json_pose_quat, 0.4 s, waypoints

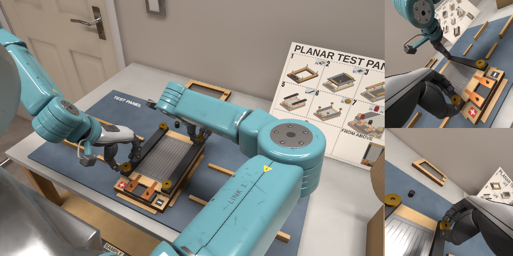R 574 -68 68, 0 0 -100, 97 -25 0, 17, tips 13 30 124, 24 62 125, 6 61 125. L 388 53 86, 0 0 -100, -96 26 0, 32, tips 15 -23 124, 24 -71 126, 7 -71 125. Base. Camera 64 -313 614, 66 35 -67, 47 -88 0
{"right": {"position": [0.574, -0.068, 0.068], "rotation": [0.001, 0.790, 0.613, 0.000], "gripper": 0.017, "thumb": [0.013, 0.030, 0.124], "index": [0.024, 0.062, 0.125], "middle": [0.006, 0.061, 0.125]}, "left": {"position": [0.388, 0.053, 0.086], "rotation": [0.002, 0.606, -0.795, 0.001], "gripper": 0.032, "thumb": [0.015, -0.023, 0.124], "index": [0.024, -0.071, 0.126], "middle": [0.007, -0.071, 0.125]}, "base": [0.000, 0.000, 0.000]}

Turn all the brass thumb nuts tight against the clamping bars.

{"right": {"position": [0.574, -0.067, 0.068], "rotation": [0.001, 0.964, 0.265, 0.000], "gripper": 0.002, "thumb": [0.018, 0.042, 0.121], "index": [0.023, 0.055, 0.123], "middle": [0.006, 0.057, 0.123]}, "left": {"position": [0.388, 0.053, 0.070], "rotation": [-0.001, 0.789, -0.614, 0.001]}}
